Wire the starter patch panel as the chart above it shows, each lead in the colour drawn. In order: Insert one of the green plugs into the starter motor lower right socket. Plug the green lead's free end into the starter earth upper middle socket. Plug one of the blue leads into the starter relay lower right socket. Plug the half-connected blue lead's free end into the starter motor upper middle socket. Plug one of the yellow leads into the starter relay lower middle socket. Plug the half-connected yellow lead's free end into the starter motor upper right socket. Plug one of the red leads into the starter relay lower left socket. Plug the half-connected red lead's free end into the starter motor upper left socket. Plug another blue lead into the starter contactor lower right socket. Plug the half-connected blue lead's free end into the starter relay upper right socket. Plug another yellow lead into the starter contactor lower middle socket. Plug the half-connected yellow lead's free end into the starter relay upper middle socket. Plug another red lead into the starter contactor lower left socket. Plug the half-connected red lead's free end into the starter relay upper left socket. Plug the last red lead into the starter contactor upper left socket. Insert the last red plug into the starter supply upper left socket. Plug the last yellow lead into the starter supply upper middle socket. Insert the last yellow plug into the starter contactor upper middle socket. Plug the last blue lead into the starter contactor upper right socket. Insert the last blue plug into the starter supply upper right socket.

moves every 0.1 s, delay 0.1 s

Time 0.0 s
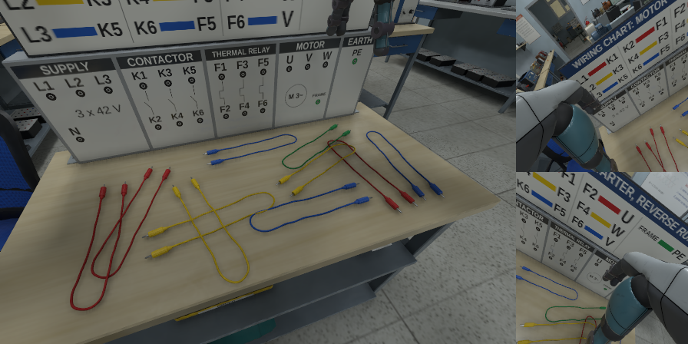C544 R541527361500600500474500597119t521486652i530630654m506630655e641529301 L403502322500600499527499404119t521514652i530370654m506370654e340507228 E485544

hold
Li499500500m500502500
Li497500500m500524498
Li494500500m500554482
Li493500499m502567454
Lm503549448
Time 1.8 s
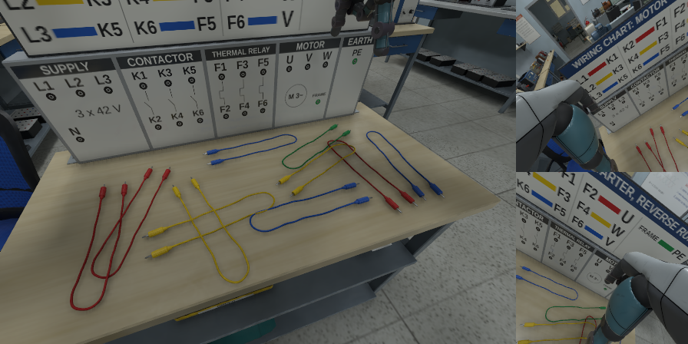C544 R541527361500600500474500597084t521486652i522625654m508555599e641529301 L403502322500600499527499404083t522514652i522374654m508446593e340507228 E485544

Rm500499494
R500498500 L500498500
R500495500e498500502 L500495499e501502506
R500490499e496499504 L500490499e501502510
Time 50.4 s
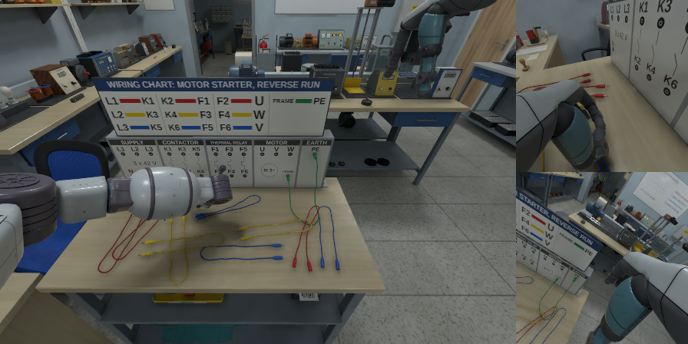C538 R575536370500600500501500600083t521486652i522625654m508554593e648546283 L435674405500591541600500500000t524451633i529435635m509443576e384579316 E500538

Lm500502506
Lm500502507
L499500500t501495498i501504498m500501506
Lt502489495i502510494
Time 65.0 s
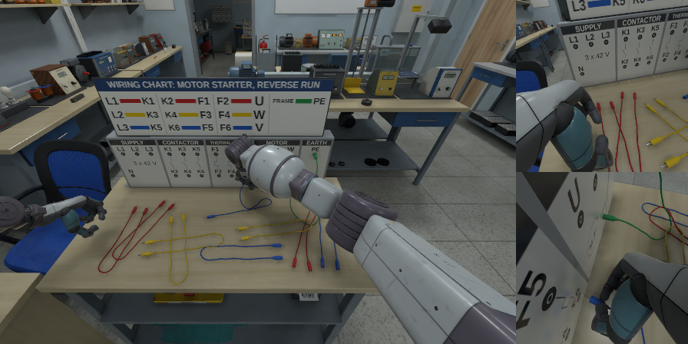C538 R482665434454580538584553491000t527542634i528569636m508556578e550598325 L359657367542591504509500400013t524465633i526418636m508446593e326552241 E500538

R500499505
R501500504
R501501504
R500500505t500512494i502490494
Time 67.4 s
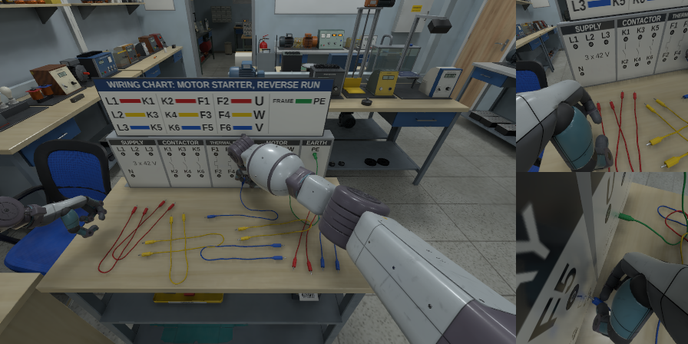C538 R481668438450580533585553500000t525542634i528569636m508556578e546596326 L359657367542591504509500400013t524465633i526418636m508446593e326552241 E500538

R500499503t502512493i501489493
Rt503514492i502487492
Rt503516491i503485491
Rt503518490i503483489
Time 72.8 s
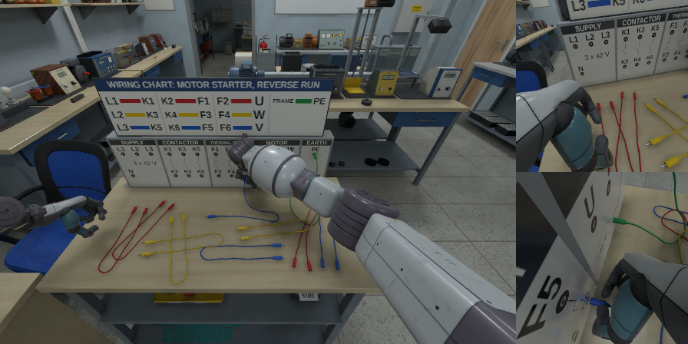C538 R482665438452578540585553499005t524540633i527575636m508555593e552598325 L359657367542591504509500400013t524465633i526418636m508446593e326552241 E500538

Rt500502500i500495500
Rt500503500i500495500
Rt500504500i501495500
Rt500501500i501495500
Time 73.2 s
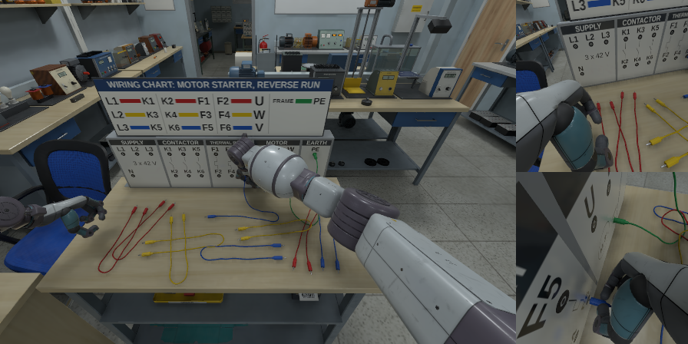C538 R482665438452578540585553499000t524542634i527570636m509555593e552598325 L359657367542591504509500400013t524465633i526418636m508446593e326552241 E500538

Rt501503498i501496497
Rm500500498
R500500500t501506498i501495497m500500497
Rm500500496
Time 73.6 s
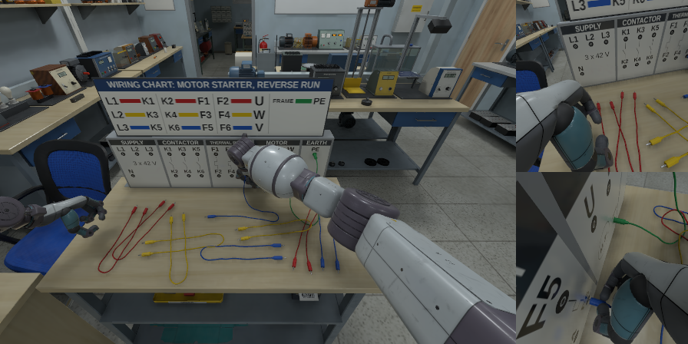C538 R482665438452578540585553499000t524542633i528569635m509555591e552598325 L359657367542591504509500400013t524465633i526418636m508446593e326552241 E500538

Rt501507498i501494498m500500496
Ri501493497m500500496
Rt501508497i501493496m500500496
R500500502i501492496m500500497
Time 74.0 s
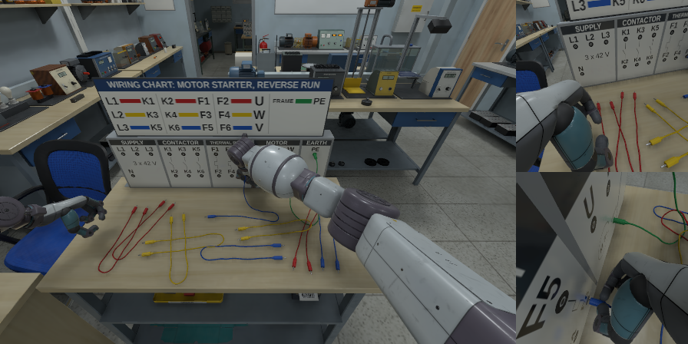C538 R482665438452578540585553499000t524542634i528569636m509555586e552598325 L359657367542591504509500400013t524465633i526418636m508446593e326552241 E500538

R499499504
R499499505t501509496i501491495m500500498
R500499506t502510495
R501500506i502490494
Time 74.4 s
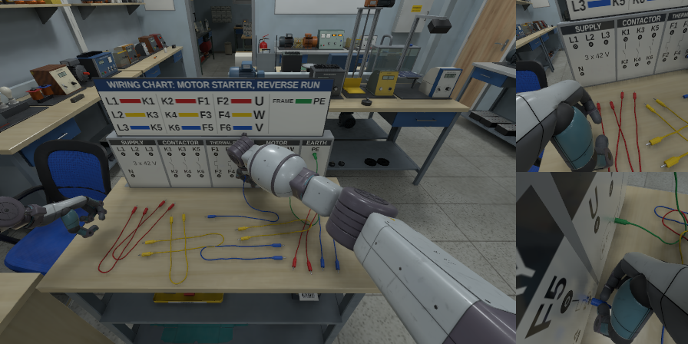C538 R482665439452578540585553499000t523542634i527569636m509555583e550597325 L359657367542591504509500400013t524465633i526418636m508446593e326552241 E500538

R501499506501501500500t502511495
R501499506i502489494
R501499507t502511495m500500501
R501499507t503511495i503488493
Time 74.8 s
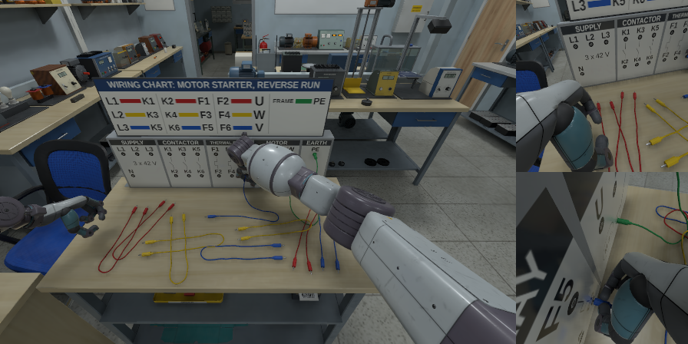C538 R482665441452578541585553499000t522543633i527569636m509555583e549596326 L359657367542591504509500400013t524465633i526418636m508446593e326552241 E500538

R501499507t503512495
R502499508t504512494i503487492
R502498508
R501498509t505513494i500486491m500500499
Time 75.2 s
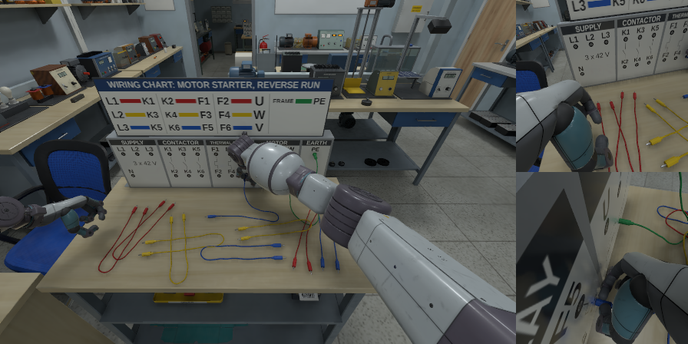C538 R482665442452578541585553499000t521543633i531569637m509555584e547596326 L359657367542591504509500400013t524465633i526418636m508446593e326552241 E500538

R501499509
R501499511t505514493i500485490
R501499510
R501500507t505516492i503484490m500500499
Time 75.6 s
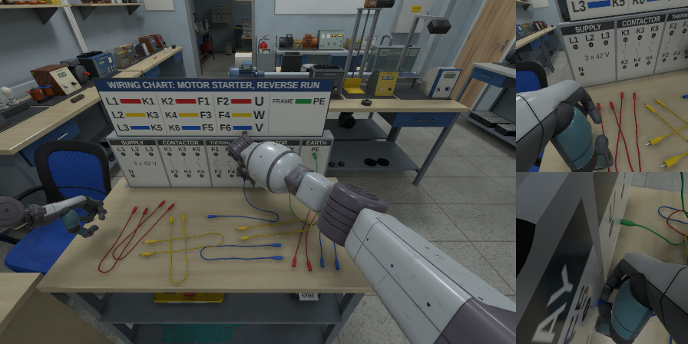C538 R482665444452578541585553498000t521543633i527569636m509555583e545595327 L359657368542591504509501400013t524465633i526418636m508446593e326552242 E500538

R501500506
R502500505501500500500
R502500505502499500500t504517491i502482489m500500499
hold
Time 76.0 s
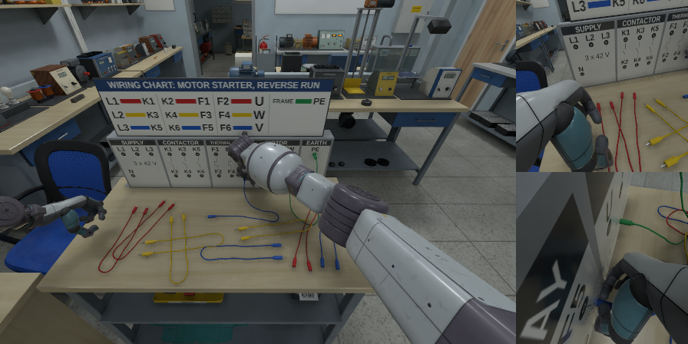C538 R482665443452577542585553499000t523543633i529569636m509555582e547596326 L359657367542591504509500400013t524465633i526418636m508446593e326552241 E500538

Rt504518490
R501499506500500500500t504519490i502481488m500500499
hold
Rt505520489i503480487
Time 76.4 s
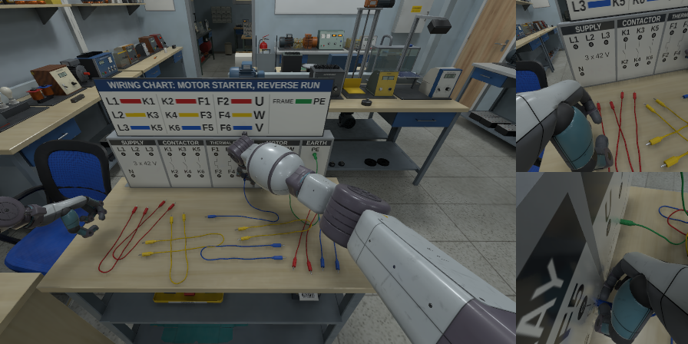C538 R482665443452577542585553499000t522543633i529569636m509555581e547596326 L359657367542591504509500400013t524465633i526418636m508446593e326552242 E500538

Rt504515493i502485492 L500498501
R501500506t501504498i501495498 L500488501500503500500
R502500506t501499500i501500500 L500478501500507499500
R502500505i501501500 L500469502499515497500
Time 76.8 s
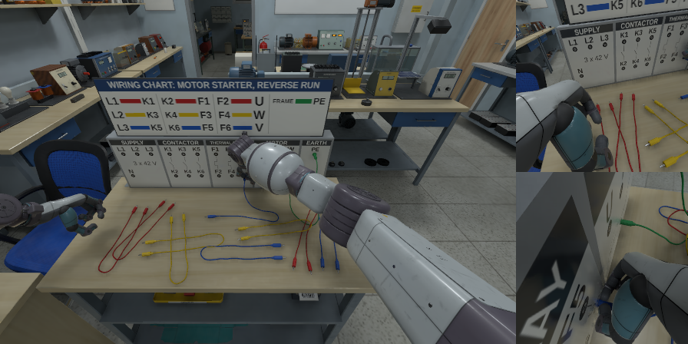C538 R482665443452577542585553499000t521543633i527569636m509555581e547596327 L359653368542591503506501400013t524465633i526418636m508446593e326552241 E500538

R503498503t501498500i501502500 L499465503499523495500
R505494496 L500462504499526495500
R506490485500499500500t500496500i500504500 L501464503499524495500
R498489468500495499500t501494500i499509499m500499504 L502467502499515496500
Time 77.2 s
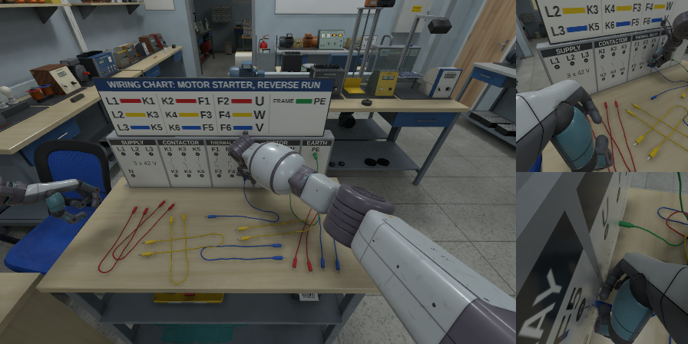C538 R483663440452577543585553500002t522541633i528572637m509555581e553596325 L360637367547588487472501404013t524465633i526418636m508446593e327552244 E500538

R489490457499490497500t501492500i498510499m500500507 L501473499499507498500
R482494460499480493500t501495500m500500508 L501484498
R481498470500472490500t501499500m500500507
R481503478500467489500i499501500m500500505 L499501501
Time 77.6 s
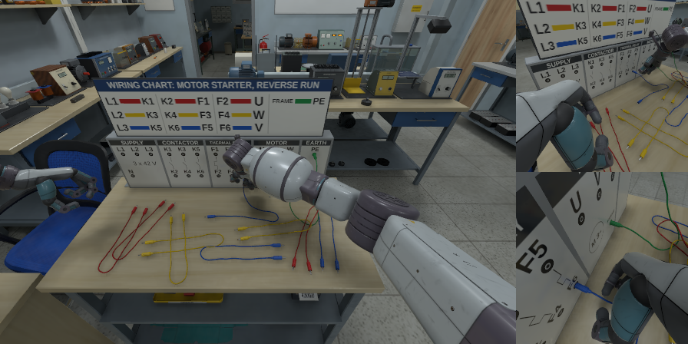C538 R477660425450581530587545522013t523534633i527581636m509554589e563598325 L360629367547587484466501406013t524465633i526418636m508446593e327551246 E500538

R482504482501466490500
R483502482503467490500m500500502e511496500
R484501481505467490500
R482502480506467491500
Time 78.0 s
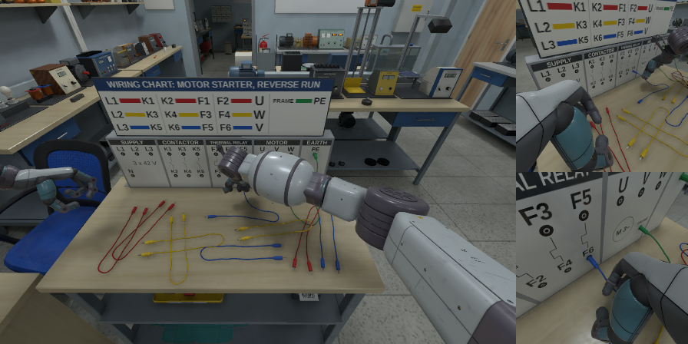C538 R470662415454588510572530563012t524535633i526581635m509554593e567595324 L360630367547587483466500406013t524465633i526418636m508446593e327551245 E500538

R482502481507468492500
R482505481507468493500
R482506482508468493500
R482509483509468495500
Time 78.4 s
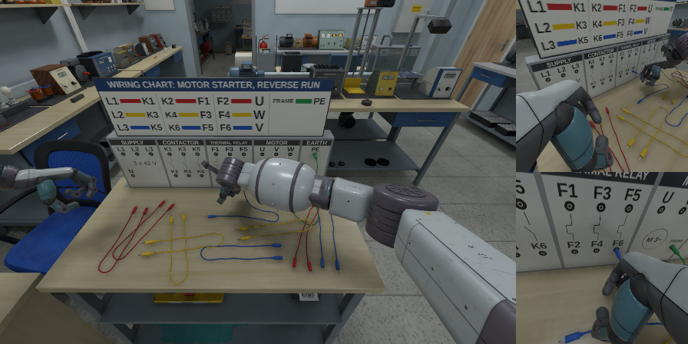C538 R463664407464593500537515592012t524535633i526581635m509554593e571593325 L360630367547587483466500406013t524465633i526418636m508446593e327551245 E500538

R482512484510469496500
R484519486509473498500
R486524488507478499500
R490527493504487500500
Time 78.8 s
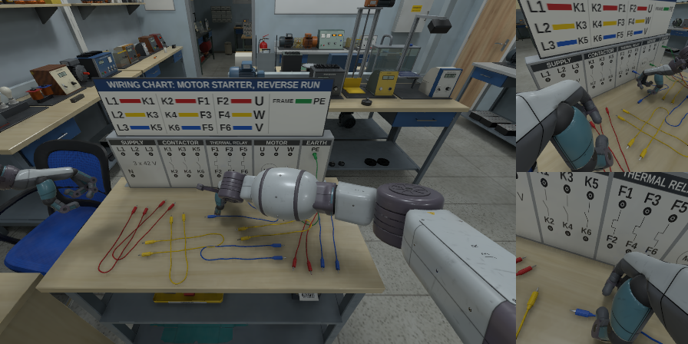C538 R457670402469595498502502600012t524535633i526581635m509554593e573593325 L360629367547587483466500406013t524465633i526418636m508446593e327551246 E500538

R493523498
R497513500
hold
R501500500500500500500
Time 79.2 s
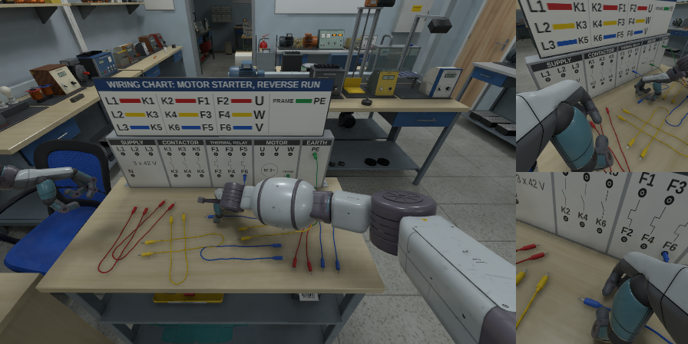C538 R454678401469595498494500600012t524535633i526581635m509554593e572597323 L360629367547587483466500406013t524465633i526418636m508446593e327551245 E500538

hold
hold
R496502501500499500500
R492505501500498500500
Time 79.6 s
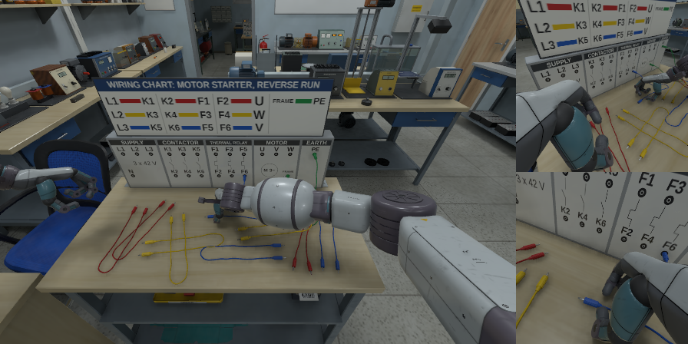C538 R454678401469595498493500600012t524535633i526581635m509554593e571597323 L360629367547587483466500406013t524465633i526418636m508446593e327551245 E500538

R492509500500498500500
R494511500
R497510500500499500500
R499507500
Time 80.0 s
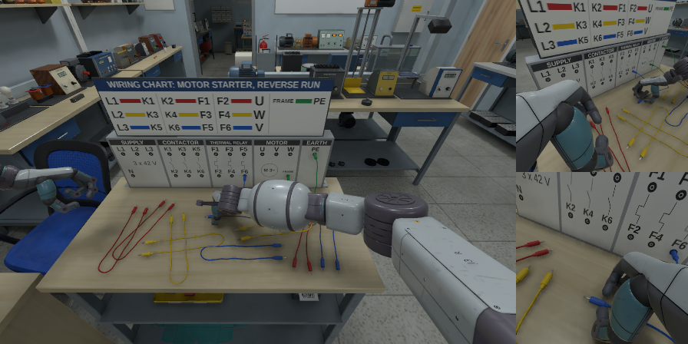C538 R451683401469595497491500600012t524535633i526581635m509554593e568598323 L360630367547587483466500406013t524465633i526418636m508446593e327551245 E500538

R500504500
hold
hold
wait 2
R500502501
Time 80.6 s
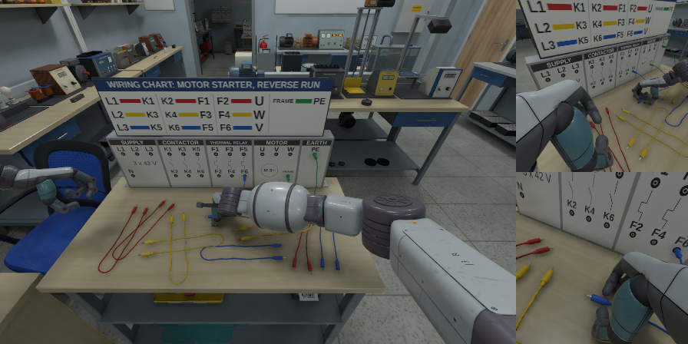C538 R451684401469595497491500600012t524535633i526581635m509554593e567599323 L360629367547587483466500406013t524465633i526418636m508446593e327551245 E500538

R500503501
R500504500
R500500500
hold
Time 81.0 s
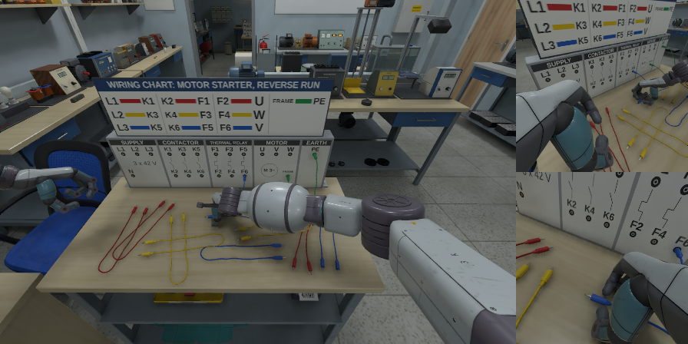C538 R451684401469595497491500600012t524535633i526581635m509554593e567599323 L360629367547587483466500406013t524465633i526418636m508446593e327551246 E500538

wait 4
R500501500
hold
hold
Rt500503500i500496500
Rt500504500i500495500
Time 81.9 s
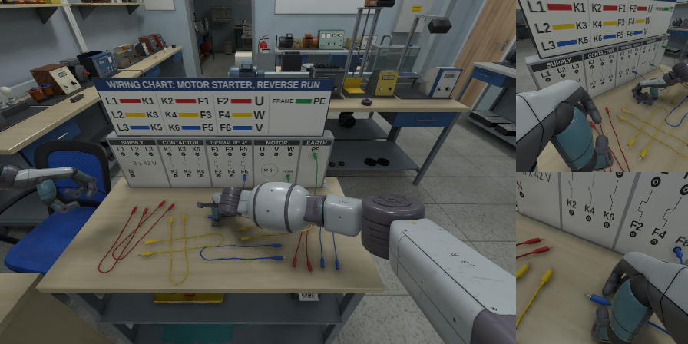C538 R451684401469595497491500600012t524535633i526581635m509554593e567599323 L360629367547587483466500406013t524465633i526418636m508446593e327551245 E500538

Ri501495500
R500501500i501495500
Ri501495500
Rt500501500i500495500
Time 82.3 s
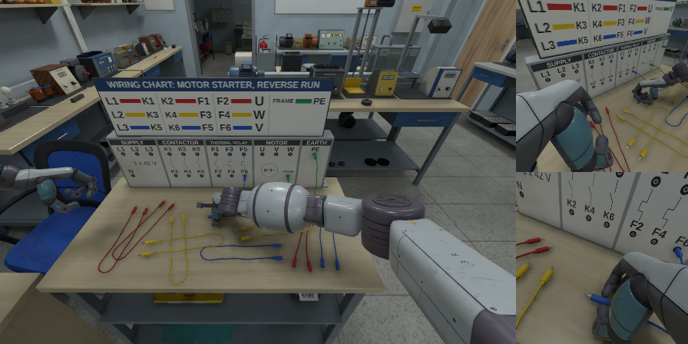C538 R451684401469595497491500600005t524539633i527575635m509554593e567599323 L360629367547587483466500406013t524465633i526418636m508446593e327551245 E500538

Rt500503500i500495500
Rt500504501i501495500
Rt500500501i500499500
Rt500505498i501495497m500500498
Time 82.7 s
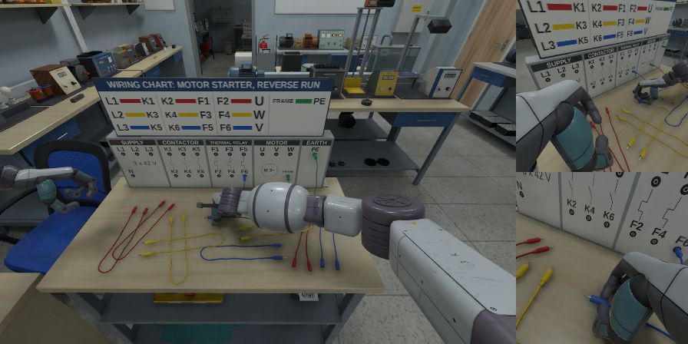C538 R451684401469595497491500600001t524541633i527570636m509554593e567599323 L360629367547587483466500406013t524465633i526418636m508446593e327551245 E500538

Rt501511495i502489493m500500496
Rt502516492i503484490
Ri503486492m500500496
Ri502487493m500500496
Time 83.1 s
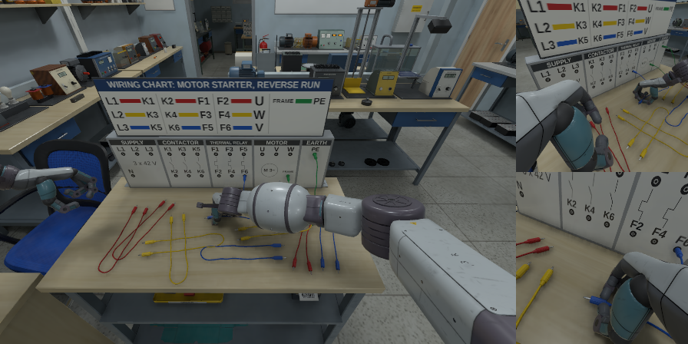C538 R451684401469595497491500600000t524542632i529568634m509554589e567599323 L360629367547587483466500406013t524465633i526418636m508446593e327551245 E500538

Rt502512495i500489495m500500496
Rt502508497i500492497m500500496
R500501500t502507497i499494497m500500496
R501495500t502510496i501491496m500500496
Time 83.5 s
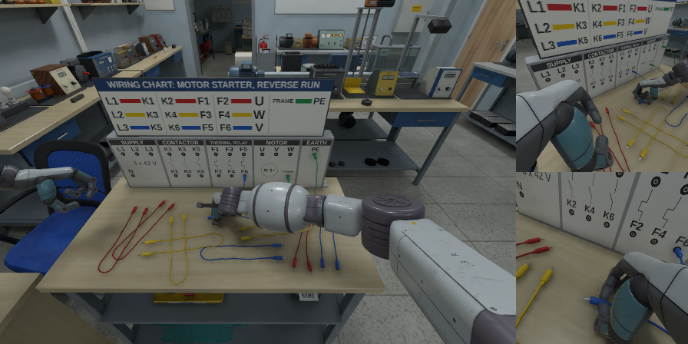C538 R451684401469595497491500600000t524542633i527568635m509554584e567599323 L360629367547587483466500406013t524465633i526418636m508446593e327551245 E500538

R503483500500501500500t502512495i502490495m500500496
R510470503499506500500t502511496m500501497
R522462505496513500500t501507497i501493496m500501497
R532463506493520500500t502507497m500501498
